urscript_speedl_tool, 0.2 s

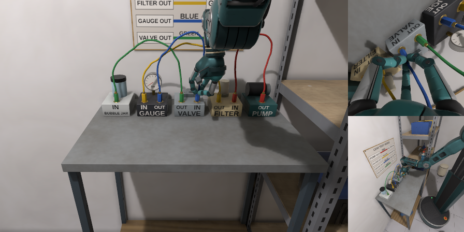R 90 290 782, -25 86 44, -43 -51 74, 3, tips 0 -8 147, 9 5 154, -10 6 154. Base. Camera 384, 0 45 90, 100 0 0

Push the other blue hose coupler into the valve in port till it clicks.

speedl(in_tool([0.003, 0.020, -0.017, 0.00, 0.00, 0.00]), a=5)
rq_move(255)
set_thumb([0.000, 0.000, 0.000])
set_index([0.000, 0.000, 0.000])
set_middle([0.000, 0.000, 0.000])
set_base([0.000, 0.000, 0.00])
